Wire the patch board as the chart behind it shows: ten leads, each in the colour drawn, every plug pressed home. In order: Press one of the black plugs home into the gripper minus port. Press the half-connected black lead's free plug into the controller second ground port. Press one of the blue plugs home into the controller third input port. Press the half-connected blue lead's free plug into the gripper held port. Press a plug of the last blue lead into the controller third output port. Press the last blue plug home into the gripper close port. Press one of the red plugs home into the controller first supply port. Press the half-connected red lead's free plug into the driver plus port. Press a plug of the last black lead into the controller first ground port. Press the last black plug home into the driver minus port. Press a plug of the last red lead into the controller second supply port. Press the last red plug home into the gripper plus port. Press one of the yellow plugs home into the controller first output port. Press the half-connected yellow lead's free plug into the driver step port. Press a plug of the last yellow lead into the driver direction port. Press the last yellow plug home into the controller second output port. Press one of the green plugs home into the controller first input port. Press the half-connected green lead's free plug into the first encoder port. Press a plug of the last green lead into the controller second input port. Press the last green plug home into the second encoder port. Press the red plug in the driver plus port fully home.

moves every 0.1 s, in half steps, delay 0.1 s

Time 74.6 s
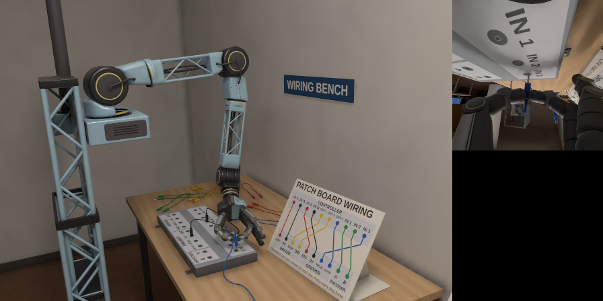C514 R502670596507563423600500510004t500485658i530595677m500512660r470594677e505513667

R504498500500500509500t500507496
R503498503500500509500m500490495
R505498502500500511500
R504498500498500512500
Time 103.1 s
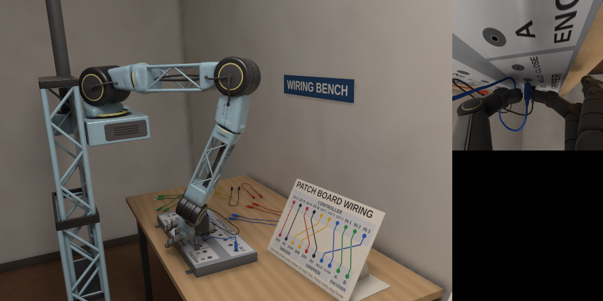C514 R462674619494568573400502491011t500480658i530614665m500515660r470616664e508520560

Rt500504498m500496497r500504497
R500504500t500511495i500497503m500485491r500498502
R500506500t500517491i500493506m500476484r500494505
R500510500t500518490m500474482r500492506
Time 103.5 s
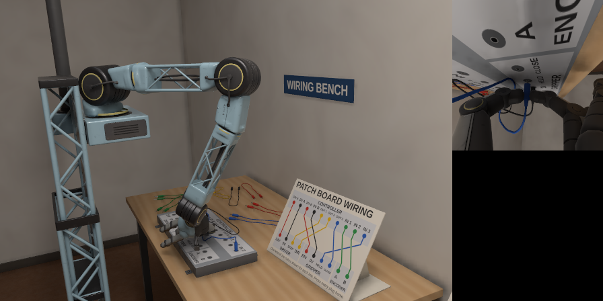C514 R462674619495568573400502491006t500483657i530622659m500512659r470623659e508521560

R500512500i500492506m500473482r500492506
R500516500i500492506r500492506
R500518500i500492505r500492505
R500520500i500492505r500492505
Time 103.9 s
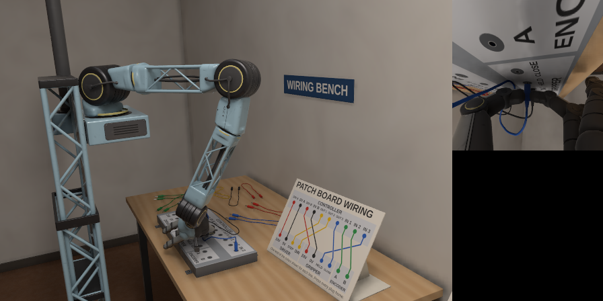C514 R462676619495568573400502491005t500484656i530612667m500513659r470613666e508522560

R500518500i500492505r500492505
R500520500i500492505r500492505
R500520500i500492505r500492505
R500520500
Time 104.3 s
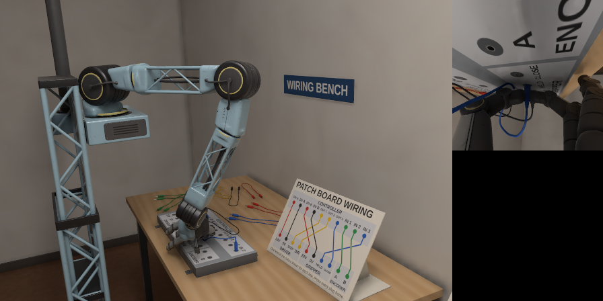C514 R462677619495568573400502491005t500484656i530603673m500513659r470603673e508523560

hold
hold
R500512500t500512494m500478488
R500506500t500504498m500492496
R498504501t500499500i500501500m500499500r500501500
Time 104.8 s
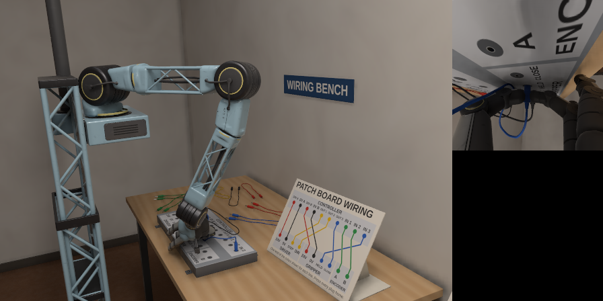C514 R462677619495568573400502490005t500484656i530599675m500513659r470599675e509523560

R500498500m500501500
R502480488t500499500
R502458475498500501500i500499500r500499500
R504436470487500499500t500498499m500501499
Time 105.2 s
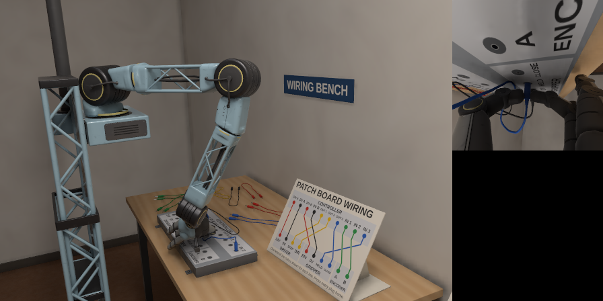C514 R463674617495568573400502491009t500482656i530600675m500514659r470600675e508522560

R508424473476500500500t500498500i500509494m500503500r500509494e501382537
R508420479470500500500t500498501i500514491m500504501r500515491e501368556
R511420486471496499500t500499502i500516490r500516490e496370571
R515416500478484499500i500516489r500514490e490370583
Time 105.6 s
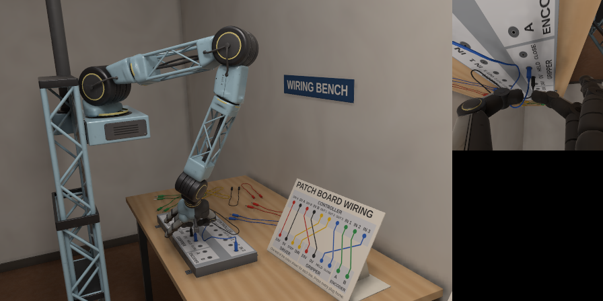C514 R464658611495580560400501491013t500480656i530608669m500517659r470610669e508499566

R518412512485474500500i500512490r500510492e482372595
R521410519488470503500i500508493r500508493
R521432524492466506500r500505495
R522462525495462509500r500503497
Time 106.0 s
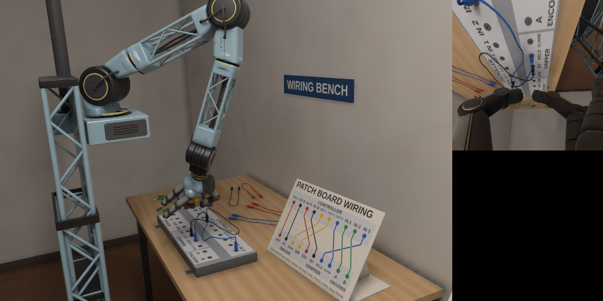C514 R468640613485586549404499473014t500480658i530623658m500518660r470622659e504472584

R523486527498458512500i500501499e502482606
R524492529498458512500
R521492528498458512500
R519490533495454513500e496502617
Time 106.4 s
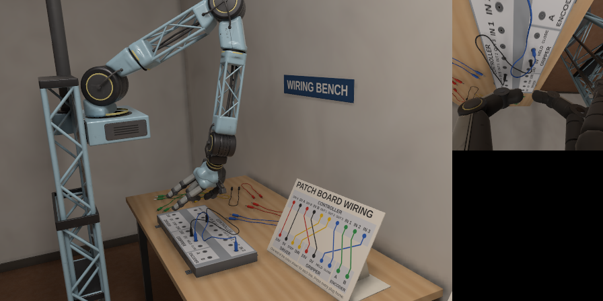C514 R472636619466585540416492447014t500480658i530624657m500518660r470624657e503464607

R520492537490450517500e492504612
R520494537488448518500e490508607
R516494537486450517500e487514600
R512496534484454513500e483514592
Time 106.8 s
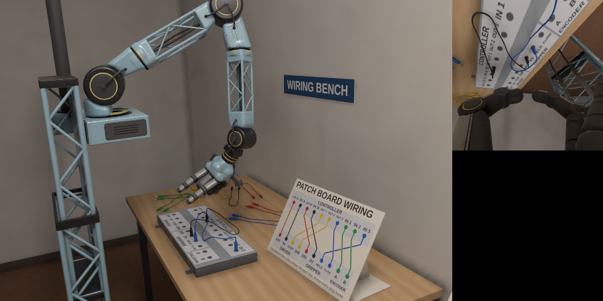C514 R475634625445581519442479422014t500480658i530624657m500518660r470624657e502465630

R509498531483456512500e479518603
R506498530483458512500
R506498530482458510500
R506498530482456508500
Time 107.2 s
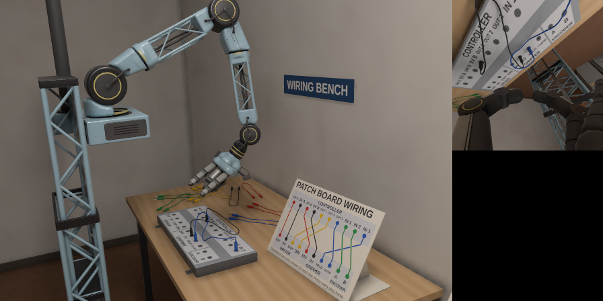C514 R477633631437577491471465411014t500480658i530624657m500518660r470624657e498468651

R506498530479456507500
R505498531478456505500
R505500533479454502500
R508500534478450501500
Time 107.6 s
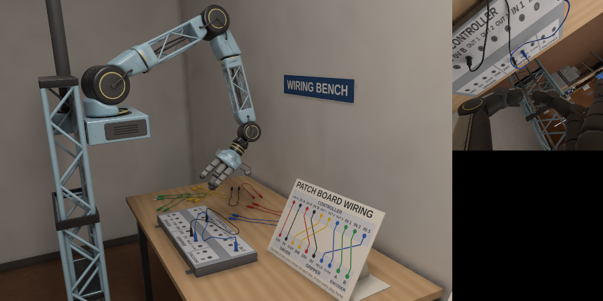C514 R479632637443570457505450414014t500480658i530624657m500518660r470624657e484475682

R511500535478448501500
R511500536478448501500
R513502540482444499500e402536597
R514502542485436500500e393530590
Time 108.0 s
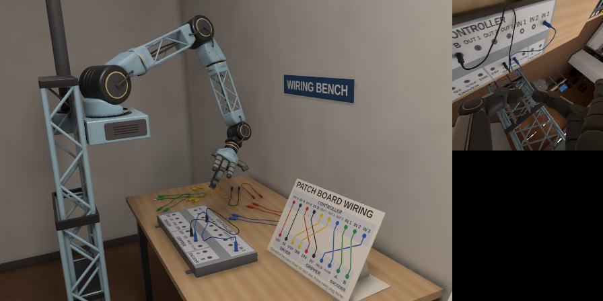C514 R482632643461562432531440427014t500480658i530624657m500518660r470624657e471481699

R515500544488432498500
R513500545497428499500
R513500545507424501500
R512500538514424503500
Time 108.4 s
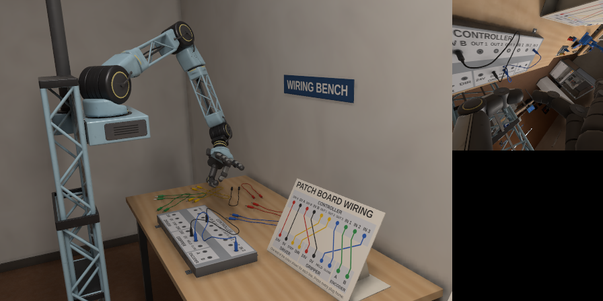C514 R487632653499559419561437453014t500480658i530624657m500518660r470624657e448485716

R512498532519430505500
R511498526523436508500
R511500521524440509500
R510498518524444509500
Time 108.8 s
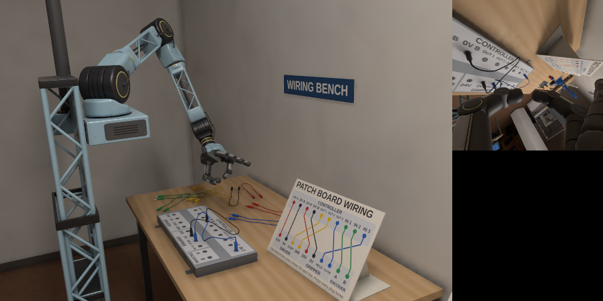C514 R490632660533570437581445480014t500480658i530624657m500518660r470624657e425480723

R511498515525450513500
R512498512526454515500
R515500509527454517500
R515500509527454517500e484530513
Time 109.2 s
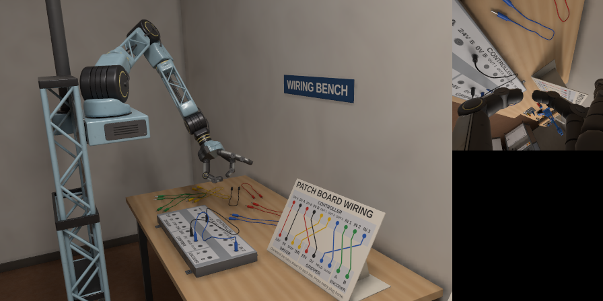C514 R493633664543583464589455502014t500480658i530624657m500518660r470624657e409481727

R515498509528454520500e544506496
R524500505532456523500e591494484
R524502500533456525500
R522502501531456526500e627504471
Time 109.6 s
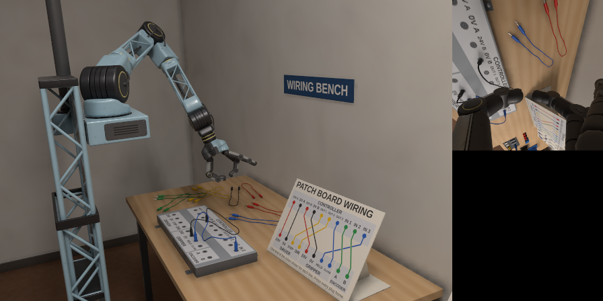C514 R497633667536593495591466524014t500480658i530624657m500518660r470624657e414484727

R519502503532456528500e630508468
R516504502531458530500e639506453
R515504500531460530500e642504441
R516504502531462530500e634508437
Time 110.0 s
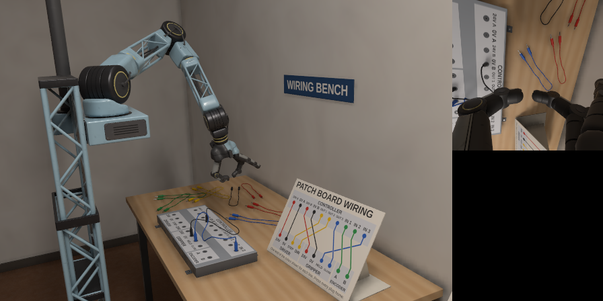C514 R500634669515596523585476547014t500480658i530624657m500518660r470624657e439485720

R516504506530458533500e628518434
R516508513528450540500e622534434
R517510514528446545500e613550438
R514514518524444546500e595566448
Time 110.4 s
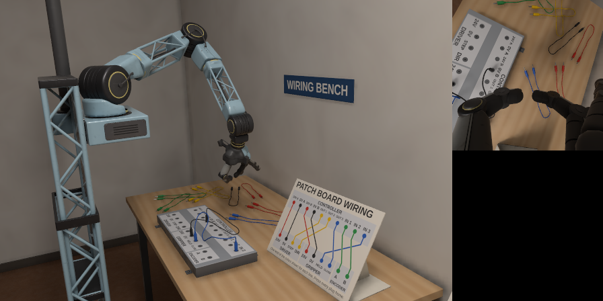C514 R502635672480589540570484569014t500480658i530624657m500518660r470624657e463488708

R510516522522442545500e575578461
R507524527516442543500e558592473
R505566526514448531500e560588463
R500614526510456518500e576580439
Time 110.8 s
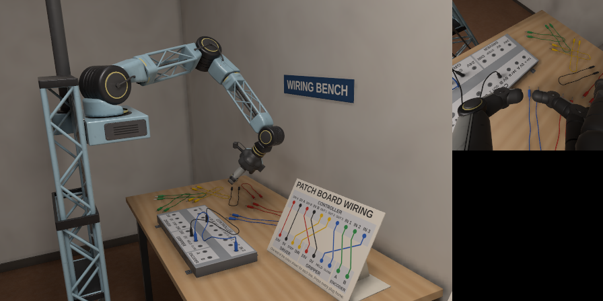C514 R503639677439572533539491591014t500480658i530624657m500518660r470624657e478504701

R497640519509468507500e566586441
R498640512507482501500
R494624507504490498500
R495602504503496497500
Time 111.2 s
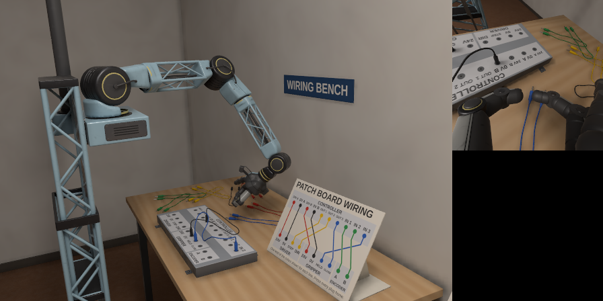C514 R502670680429567522519488597014t500480658i530624657m500518660r470624657e491530690

R497572503502498495500
R500546500
R501522502
hold
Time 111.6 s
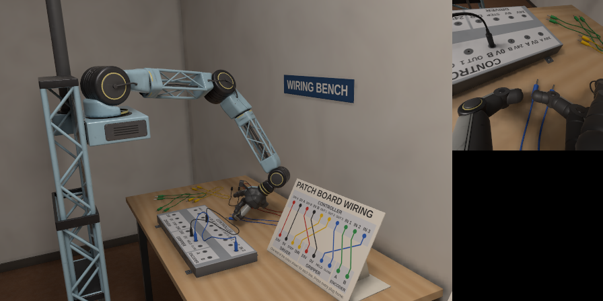C514 R502681681429567522517487598014t500480658i530624657m500518660r470624657e491538689

hold
hold
hold
R500480500
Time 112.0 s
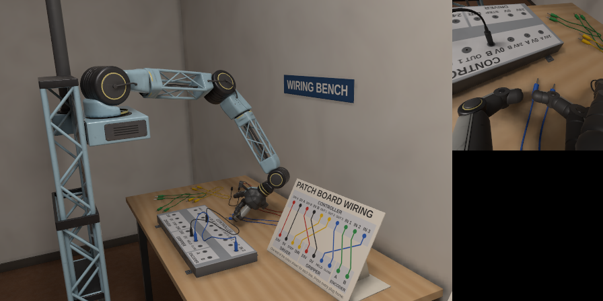C514 R502681681430568522518487598014t500480658i530624657m500518660r470624657e491539689

R502456499
R502422499
R500400500499500498500
R503386503499504492500
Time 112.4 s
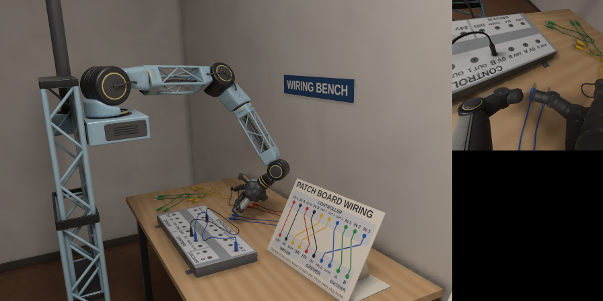C514 R502670681430568522518487597014t500480658i530624657m500518660r470624657e490531690

R503384503497508484500
R509406505493514468500
R510440509487522451500
R511474510484526444500
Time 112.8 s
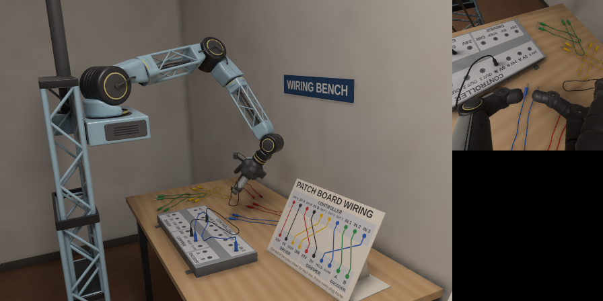C514 R504649682446580525524486596014t500480658i530624657m500518660r470624657e483505696

R511500510481526441500
R512530508481524445500
R509570505485520454500
R505602502488514468500
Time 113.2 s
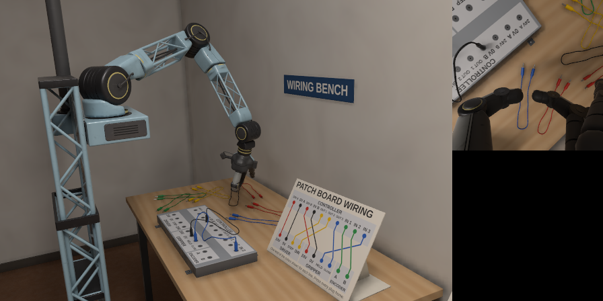C514 R507652684486597521537486592014t500480658i530624657m500518660r470624657e466489706

R504614500493506483500e498594529
R502606499497502493500e503596523
R500588500
R500568500
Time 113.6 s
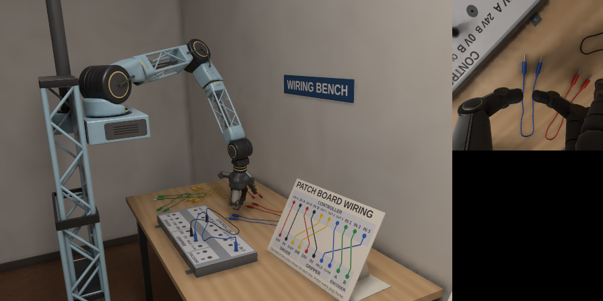C514 R508674684496599516540487591014t500480658i530624657m500518660r470624657e465505712

R499546498501500497500
R500526500
R500510500
hold
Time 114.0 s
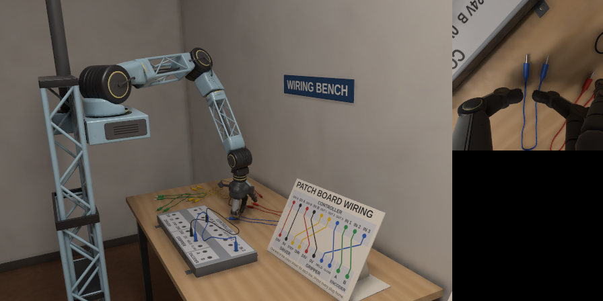C514 R508682684497599517539486591014t500480658i530624657m500518660r470624657e467515712

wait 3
R500502500
R500506500
R500510500498500501500
R500512500
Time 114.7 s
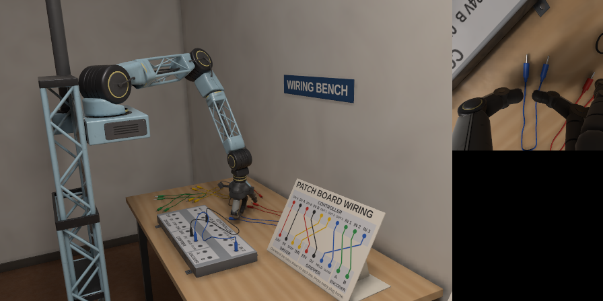C514 R508683684498599516539486591014t500480658i530624657m500518660r470624657e467516712

R498512501
R498510501
R500510500
R500510500500502500500
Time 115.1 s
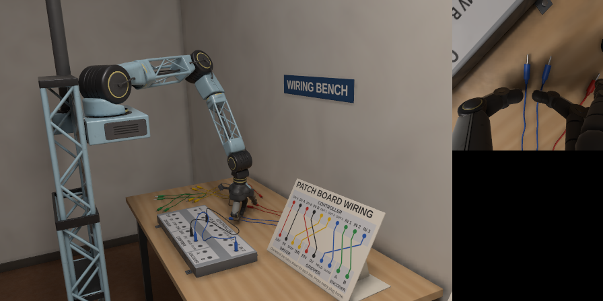C514 R508685684497599516539487591014t500480658i530624657m500518660r470624657e467517712

R500510500
R500510500
R500512500
R500512500
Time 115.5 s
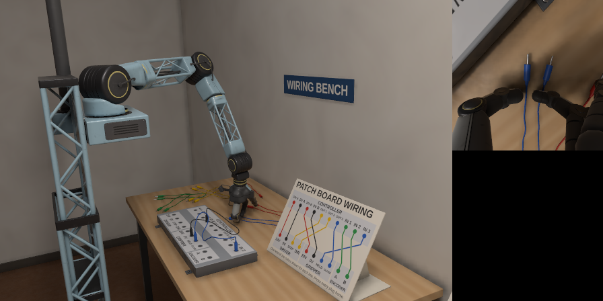C514 R508687684497599516540487591014t500480658i530624657m500518660r470624657e467519712

R500510500
R499510498t500499500e498514505
R500498500t500499501
Rt500498502
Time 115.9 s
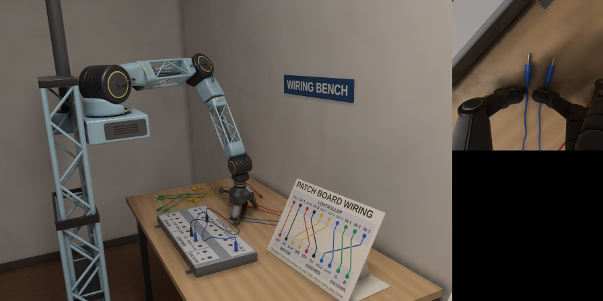C514 R508689684497599516540487591013t500481656i530624657m500518660r470624657e467521712

hold
hold
hold
hold
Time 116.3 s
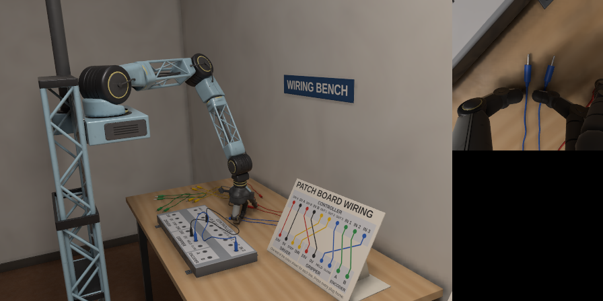C514 R508688684497599516540487591015t500480658i530624657m500518660r470624657e467521712

R500502500t500501500m500499500
R500504500t500502499i500498502m500497499r500498502
Rt500504498i500493506m500494497r500494505
Rt500506498i500493506m500491496r500493506
R500502500i500492506r500492506
Rt500504499i500492506m500495498r500492506
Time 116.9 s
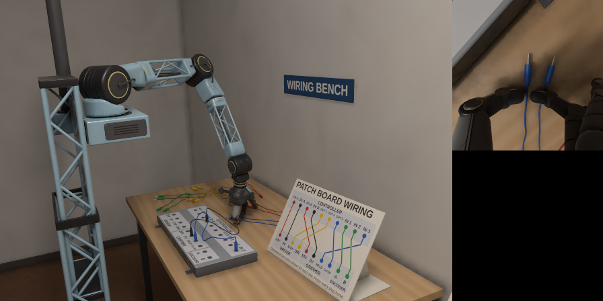C514 R508689684497599516540487591006t500483656i530619661m500513657r470620661e467521712

Rt500504499i500492506m500496499r500492506
Rt500504499i500492505r500492505
Rt500499502i500512490m500502504r500512490
Rt500502502m500500504
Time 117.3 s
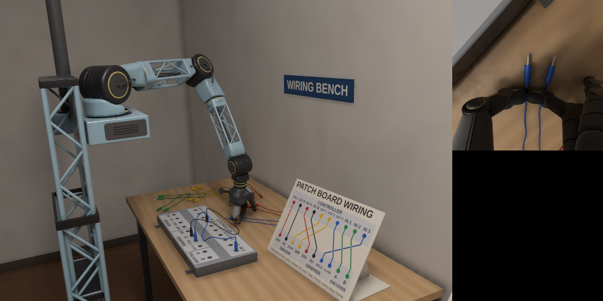C514 R508689684497599516540487591000t500487656i530610668m500508656r470610668e467521712

Rt500503502m500499503
Rt500504501m500496501r500505496
R500496500t500504500m500495500
R501492502t500504500
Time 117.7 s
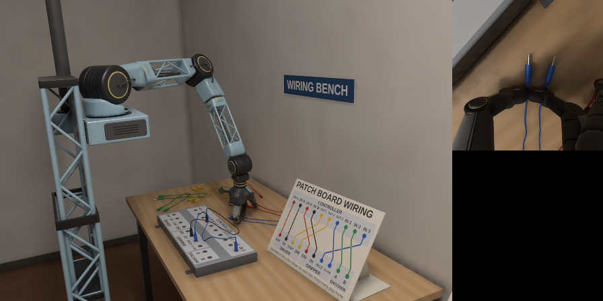C514 R508689684497599516540487591000t500488658i530624657m500509660r470624657e467521712

R500494500t500502498i500499501m500495497r500499501
Rt500505496i500496503m500491494r500495505
Rt500507495i500493506m500488492r500493506
Ri500492506r500493506
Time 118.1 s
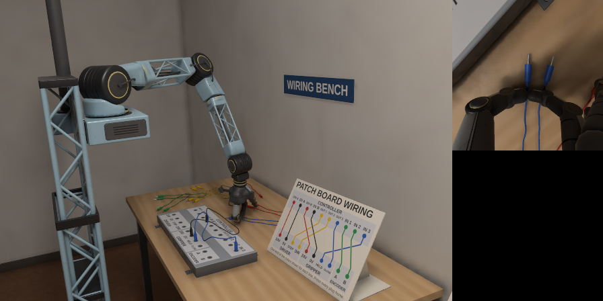C514 R508688684497599516540487591000t500489658i530622659m500508661r470623659e467520712

R500498500i500492506r500492506
R498492494i500492506r500492506
R497486488i500492505r500492506
R495488469i500492505r500492505
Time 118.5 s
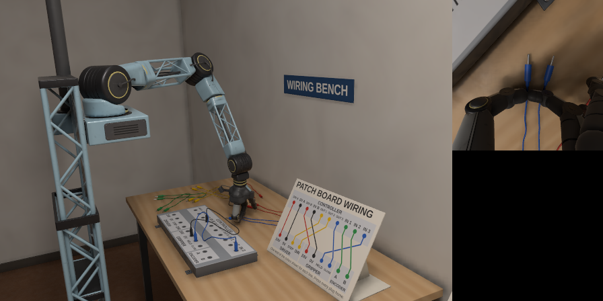C514 R508687683497599516540487591000t500489658i530614665m500508661r470614666e467520712

R493494455i500492505r500492505
R493502453i500493504r500493504
R494506461i500493504r500493504
R496508476i500493504
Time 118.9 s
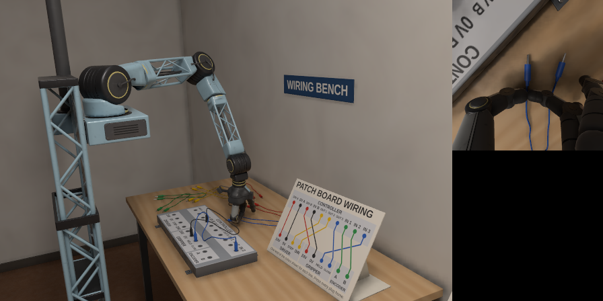C514 R507686676497599516540487591000t500489658i530604671m500508661r470605672e469519710

R497510488m500489493r500496502
R498508496t500504497i500503499m500493495r500504498
Rt500497498i500515491m500502497r500515491
Rt500492499i500520487m500509499r500520486
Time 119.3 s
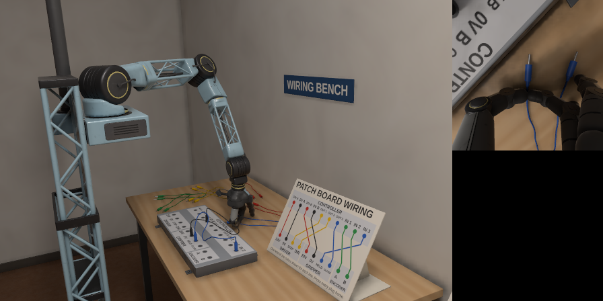C514 R506688672497599516540487591000t500489658i530599674m500508661r470600674e471522709

Rt500491500i500516489m500511500r500517487
Ri500512491m500509501
Ri500508494m500504500r500507494
Ri500506495m500501500
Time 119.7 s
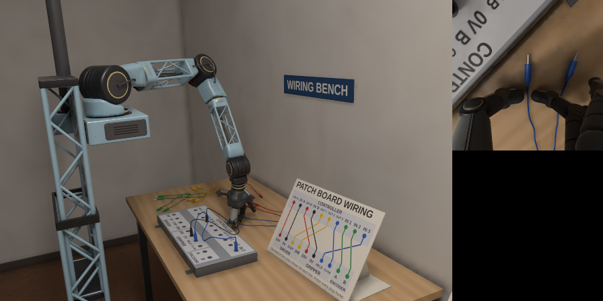C514 R506688673497599516540487591013t500481658i530619661m500518660r470621660e471521709

R500498500
R500486500i500501499
R500470500
R500452500
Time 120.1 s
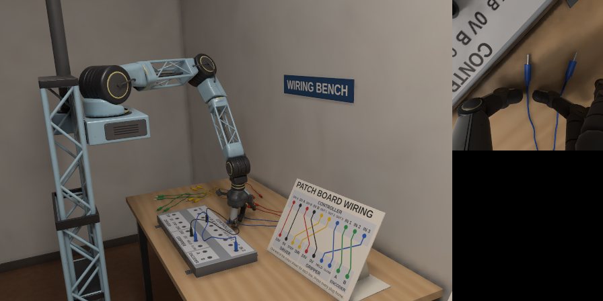C514 R506687673497599516540487591016t500479658i530624657m500519660r470624657e471520709

R500438500e490446502
R500434500e485442505
R500440500
R500456500
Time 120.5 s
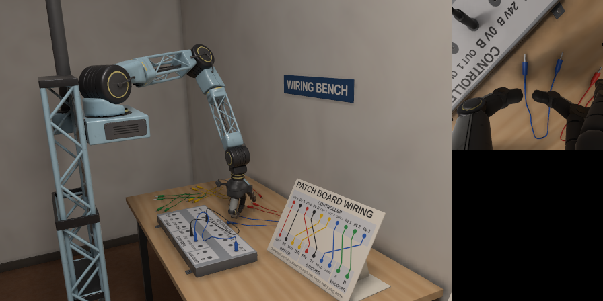C514 R506675673498599516540486591016t500479658i530625657m500519660r470624657e468510710

R502470499
R500484500
hold
hold
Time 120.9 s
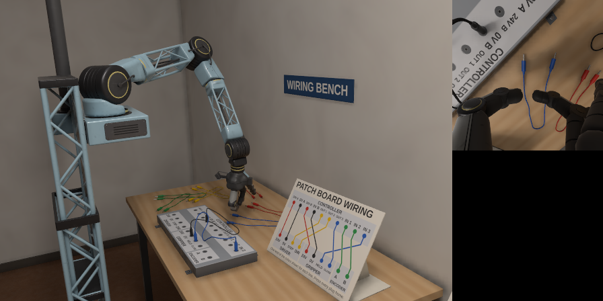C514 R506668673498599516540487591016t500479658i530625657m500519660r470624657e467503709

hold
hold
R500480500
R500456500501498502500
R498424501503496507500e493434488
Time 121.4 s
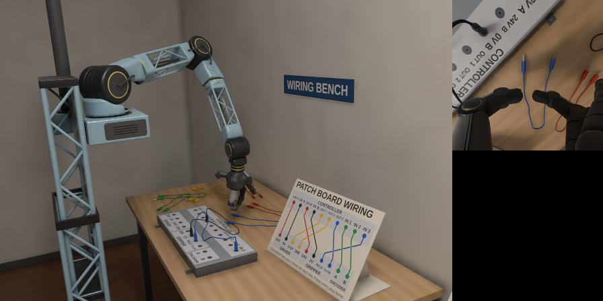C514 R506665673497599516540487591016t500479658i530625657m500519660r470624657e467498709

R496410502507492517500e497430482
R495426504512484532500e517462475
R492454506515478546500e546502465
R490482507518474556500
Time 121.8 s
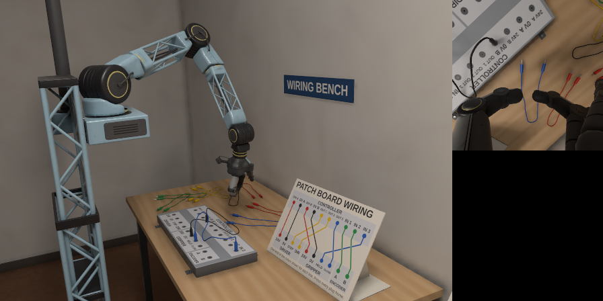C514 R505650674485597520536486592016t500479658i530625657m500519660r470624657e467489706

R490504507519472564500
R486536504516472563500
R488572503512478552500e588624438
R491598504507486536500e581616430
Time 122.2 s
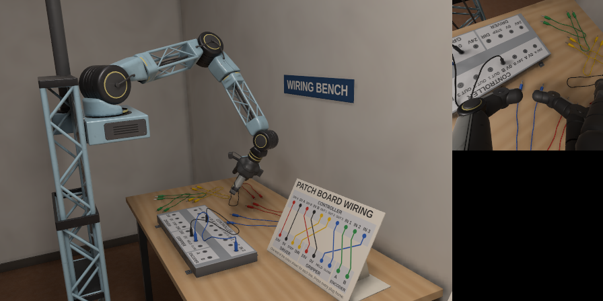C514 R501650675445580524522486597016t500479658i530625657m500519660r470624657e482503697

R496606502504494520500e560608441
R496602500503498507500
R496588500503500501500
R498568501
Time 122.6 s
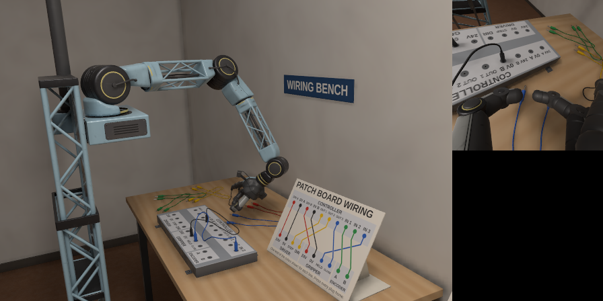C514 R500671676429567522517487598016t500479658i530625657m500519660r470624657e494526686

R500544500
R499526498
hold
hold
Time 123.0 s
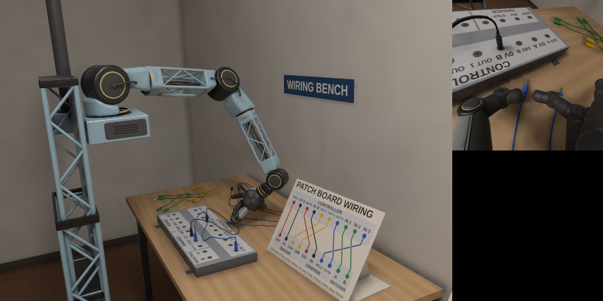C514 R500681676430567522517486597016t500479658i530625657m500519660r470624657e495536684

hold
R500500500
hold
hold
hold
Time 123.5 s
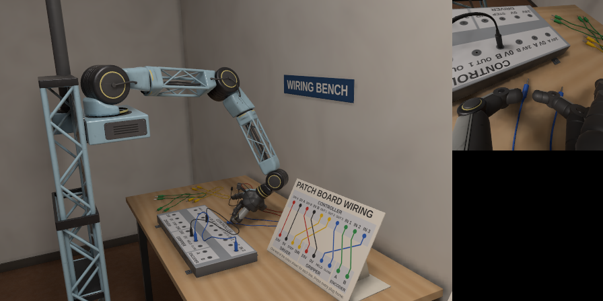C514 R500682676430568523518486597016t500479658i530625657m500519660r470624657e495536684

R496500500
R492504501498498501500
R492506501
R492508501
R494510501
